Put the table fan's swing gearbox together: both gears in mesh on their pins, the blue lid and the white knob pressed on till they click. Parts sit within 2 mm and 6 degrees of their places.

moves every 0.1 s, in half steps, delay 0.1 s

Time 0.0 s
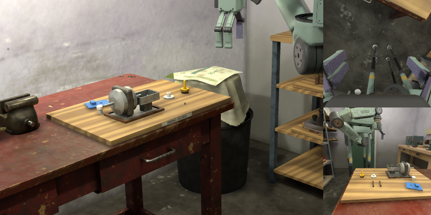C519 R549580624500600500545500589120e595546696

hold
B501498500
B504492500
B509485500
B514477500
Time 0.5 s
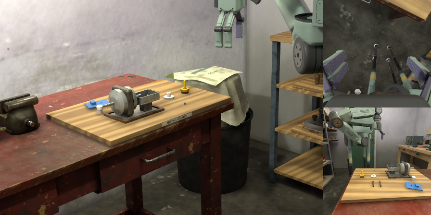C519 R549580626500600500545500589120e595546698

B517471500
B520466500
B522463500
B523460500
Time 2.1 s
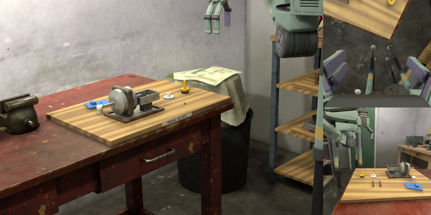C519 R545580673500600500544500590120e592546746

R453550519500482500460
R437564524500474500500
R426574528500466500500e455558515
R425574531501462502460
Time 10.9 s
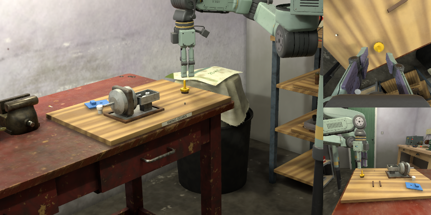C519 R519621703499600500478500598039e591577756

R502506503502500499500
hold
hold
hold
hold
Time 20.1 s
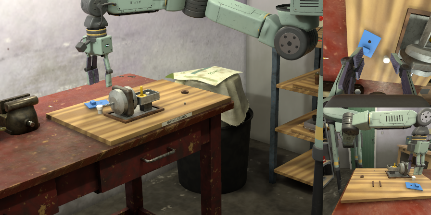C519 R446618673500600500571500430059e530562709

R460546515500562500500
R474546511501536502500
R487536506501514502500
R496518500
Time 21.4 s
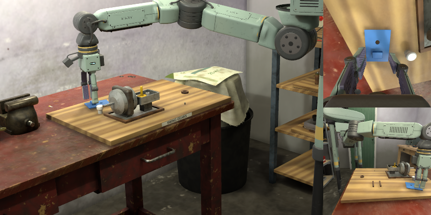C519 R439633677500600500541500409047e525570705

R500506500
hold
R500500500500500500463
R500500500
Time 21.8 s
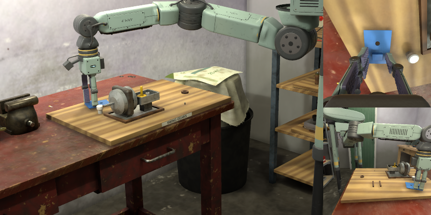C519 R439634676500600500541500409037e524571705

hold
hold
hold
hold
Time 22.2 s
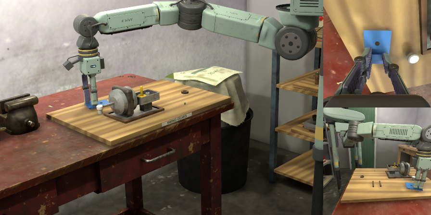C519 R439634677500600500541500409024e524571705

hold
hold
hold
hold
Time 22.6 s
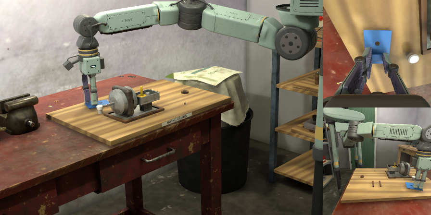C519 R439634677500600500541500409023e524571705

R500482500
R500462500500496500500
R502448499500476500500
R503444498500450500500
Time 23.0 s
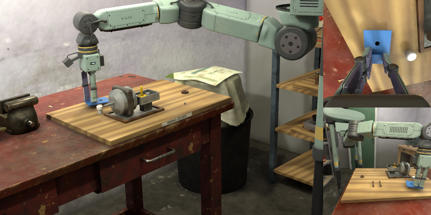C519 R439630677500600500542500409023e525569705

R508440498500430500500
R512442497500418500500
R520448495500414500500
R524454493500414500500
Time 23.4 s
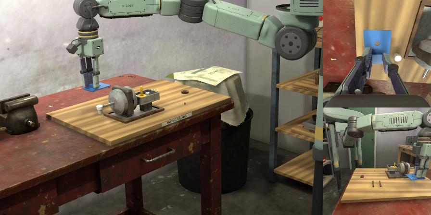C519 R440618676500600500579500439023e526565704

R533464492502412499500e519476519
R536474490502412499500
R539484488499412498500
R541492487499412498500
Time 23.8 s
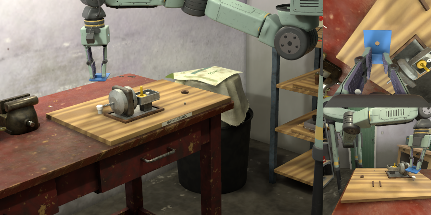C519 R447610674499600501600501499023e530560709

R542496488499412498500
R544498487500410500500
R542498488502412499500
R543498486501412497500
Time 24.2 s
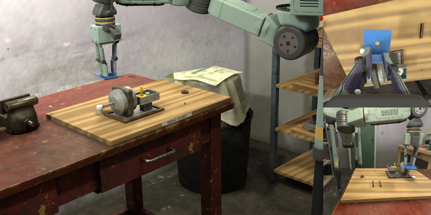C519 R456609671499600500580501560023e534560716

R543498486499412498500
R544498487499412498500
R546498486500412500500
R547498485502412499500
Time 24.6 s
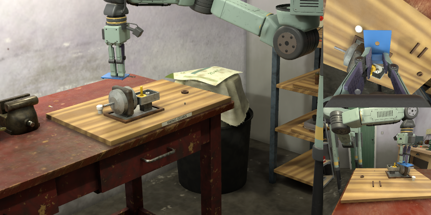C519 R465608669499600500527500596023e538561721

R552498485502412499500
R555498483501414497500
R561502482499416498500
R560508483499428498500
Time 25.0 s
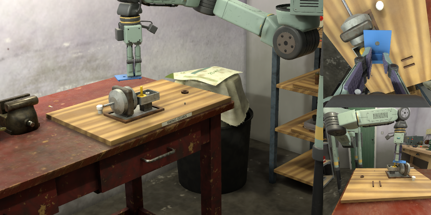C519 R476608665499600501463499593023e541564726

R546514486499454498500
R527516491499480498500
R511512495
R504506500
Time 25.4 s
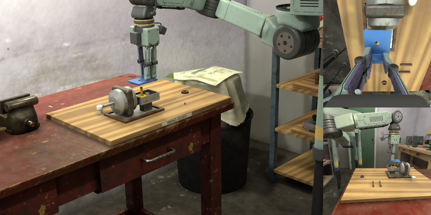C519 R486610662499600500432500573023e543567730

hold
hold
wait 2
R500502500
R500508500
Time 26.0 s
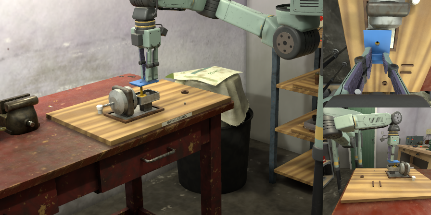C519 R487611662500600500432500573023e543568730

R500516500
R500520500e501500502
R500522500e501502502
R500522500
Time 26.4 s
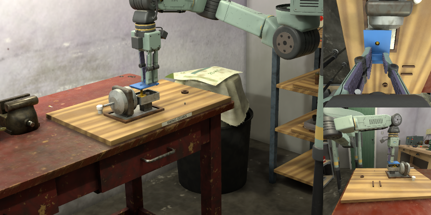C519 R486614662500600500432500573023e543568731

R500520500
R500516500
R500514500
R500512500
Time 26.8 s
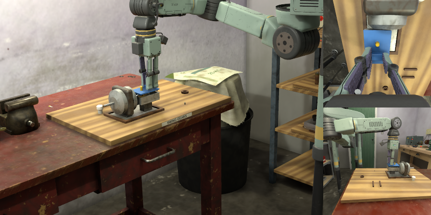C519 R487618662500600500432500573023e544570731

R500512500
R500512500
R500516500
R500520500
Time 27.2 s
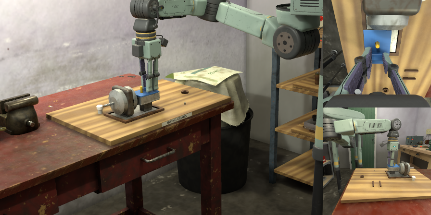C519 R486620662499600499432500573023e543571732

R500526500
R501528502
R501528502502500499500
hold
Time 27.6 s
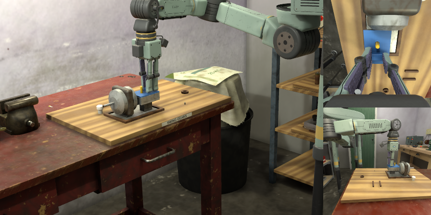C519 R486620662499600499432500573023e543571732

hold
R501518502
R501508502
R501502502
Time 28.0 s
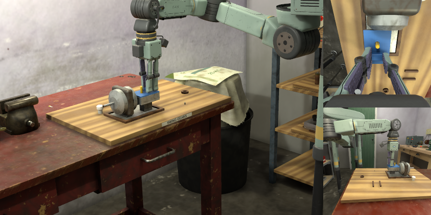C519 R486620662499600500432499574023e543571732

R501496502
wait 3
R500498500
R500500500501500497512
hold
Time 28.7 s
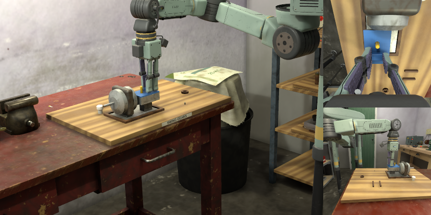C519 R486620662499600500432499573023e544571732

hold
hold
hold
hold
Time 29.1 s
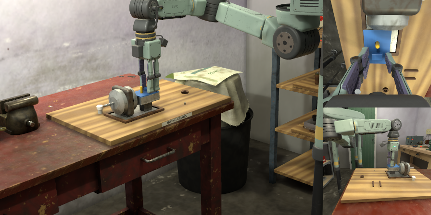C519 R486620662500600500432500573035e543571731

R500486500
R497470499500504500507
R480458498500516500500
R458458497500534500500
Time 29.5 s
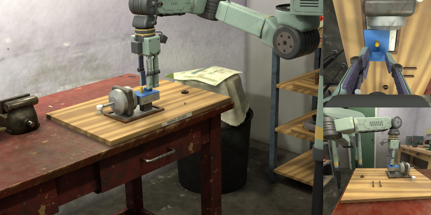C519 R486616662500600500434500575035e543569731

R434462496500558500500
R420462495501576502500
R414464494501584502500
R417468494501586502500
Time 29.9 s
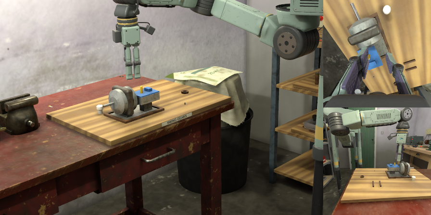C519 R471607661500600500474500597041e538563722

R415480495501588502500
R413498495501588502500
R427540495501574502500
R447578497499556503500
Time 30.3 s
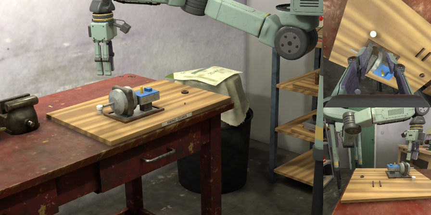C519 R452607660501600501541499591042e527561705

R467596499499532503500
R483594499
R495572499
R498544501
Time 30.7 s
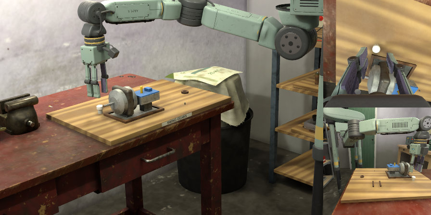C519 R447623659501600500554500584042e525569704

R501520502
R502508499
hold
hold
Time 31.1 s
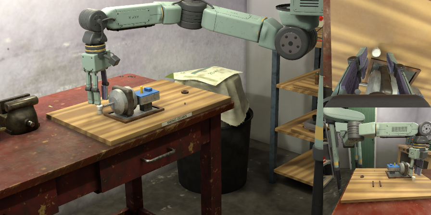C519 R447627659500600500554500584042e525571706

R497514499500500500492
R497526499
R499530498
R500522500
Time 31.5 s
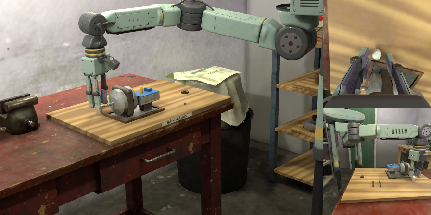C519 R447631659500600500554500584034e524573706

R500514500
R500508500
hold
hold
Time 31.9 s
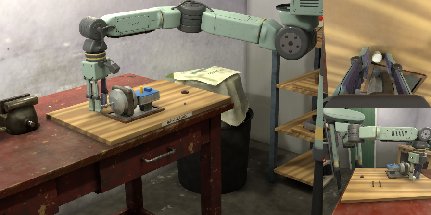C519 R447634659500600500554500584034e524574706

R500500500500500500466
hold
hold
hold
hold
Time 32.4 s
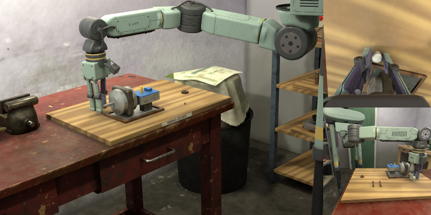C519 R447634659500600500554500584021e524574706

hold
hold
hold
hold
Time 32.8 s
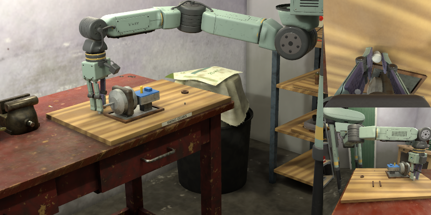C519 R447634659500600500554500584020e524574706

hold
R500482500
R500460500500498500500
R500438500500488500500
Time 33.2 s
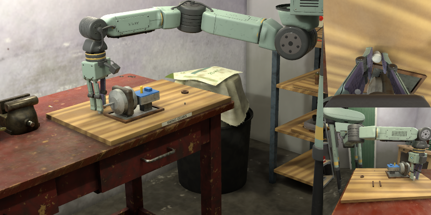C519 R447633659500600500554500584020e524574706

R503426501500476500500
R508410498500458500500
R515396498500442500500
R527392498500432500500
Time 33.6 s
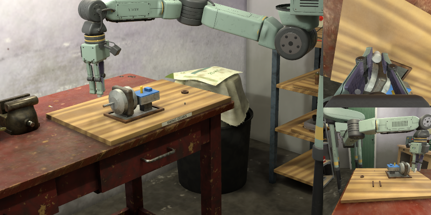C519 R448617659500600500538500593020e525567704

R538396498502426499500
R561412496502424499500
R581430495502424499500
R597446495499426498500
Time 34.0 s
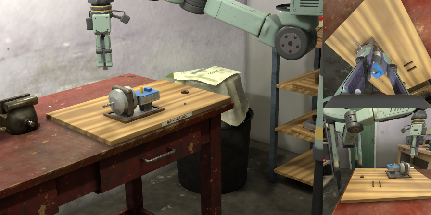C519 R456595658499600500486499599020e529557706

R598468496501434497500
R584518496501444497500
R563568497501458497500
R537596499498478497500e510544540
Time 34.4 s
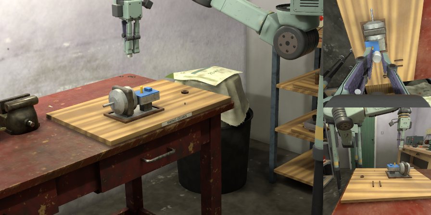C519 R476589657498600501440498580020e538555718

R518596499
R508572498
R503544501500500500500
R500520500
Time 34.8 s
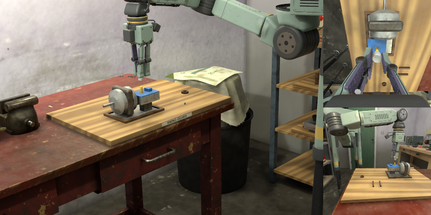C519 R481608657500600500433500574020e539564724

R500508500
hold
hold
hold
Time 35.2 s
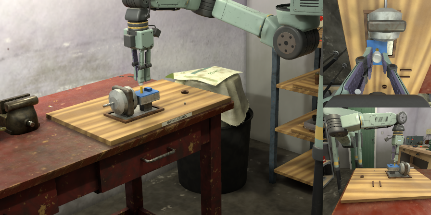C519 R481611657499600500432499574020e539565725

R500504500
R500506500
R501510502
R501514502
R500516500
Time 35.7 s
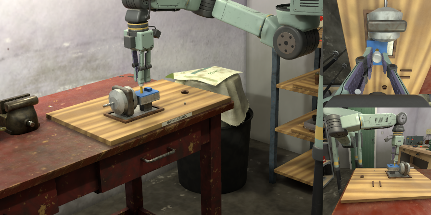C519 R481612657500600500432499574019e539566725

R499514498
R500514500
R500514500
R498516501
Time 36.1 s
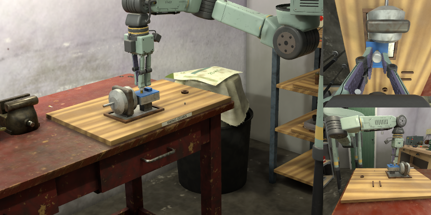C519 R481615657499600500432499574019e539567726

R498520501
R498526501
R501530502
hold
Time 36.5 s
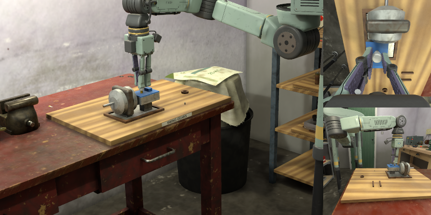C519 R481615657499600500432499574020e539568726

hold
hold
R498516501
R499506503
R499500503
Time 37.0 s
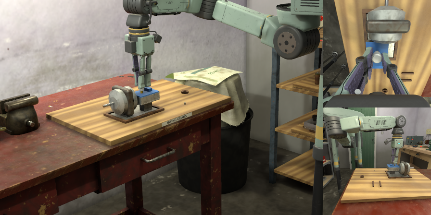C519 R481615657499600500432499574019e539568726

R501494502
hold
R500496500
hold
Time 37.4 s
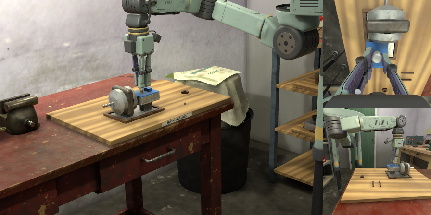C519 R481615657500600500432500574019e539568726

hold
R500498500
R500502500500500500515
hold
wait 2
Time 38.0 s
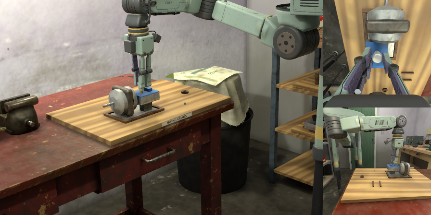C519 R481615657500600500432500574027e539568726

hold
hold
R500482500
R500460500500500500540
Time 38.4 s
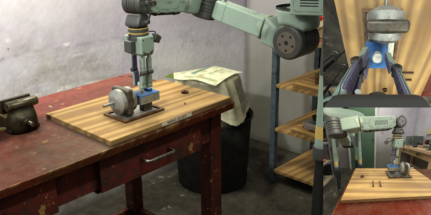C519 R481615657500600500432500574034e539568726

R503438498500500500540
R511426495500500500540
R525418487500500500540
R540422481
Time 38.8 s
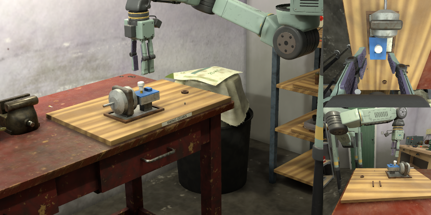C519 R483601657499600500433500574052e540562724

R536446483
R527470486499500498500
R514488492
R507494496
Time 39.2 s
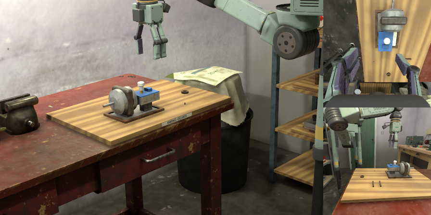C519 R489591653500600500432500574080e541556723

hold
hold
hold
hold
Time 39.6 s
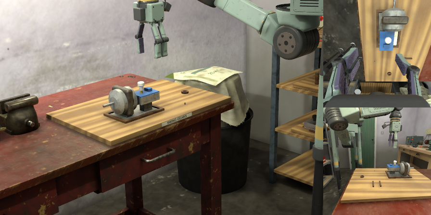C519 R490590653500600500432500574080e541555722

hold
hold
hold
hold
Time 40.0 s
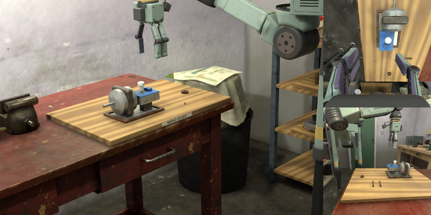C519 R490590653500600500432500574080e541555722

hold
hold
hold
hold
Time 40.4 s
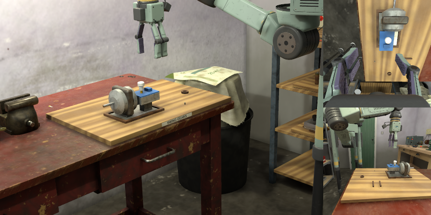C519 R490590653500600500432500574080e541555722

done
